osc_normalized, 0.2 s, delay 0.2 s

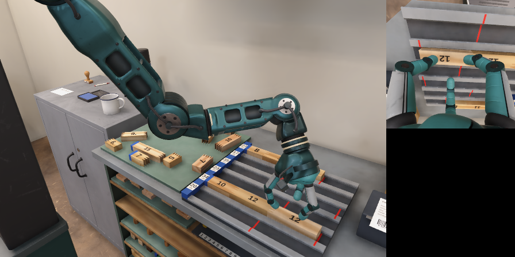R 368 -367 73, 0 0 -100, 43 90 0, 60, tips 0 -38 152, 33 19 152, -33 19 152. Base. Camera -181 -561 579, 64 61 -46, 67 -74 -5

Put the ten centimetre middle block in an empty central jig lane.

[0.240, 0.239, 0.007, -0.009, 0.002, 0.294, 0.19, 0.000, 0.000, 0.000, 0.000, 0.000, 0.000, 0.000, 0.000, 0.000, 0.000, 0.000, 0.000]
